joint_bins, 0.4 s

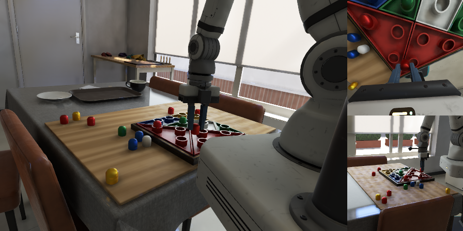R joints -20 23 140 5 20 16, 358 117 90, -7 0 -100, -1 -100 0, 25. Torso joints 484. Camera -200 398 321, 89 -33 -32, -32 -94 9

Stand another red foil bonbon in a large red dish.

138 128 138 128 118 117 53 128
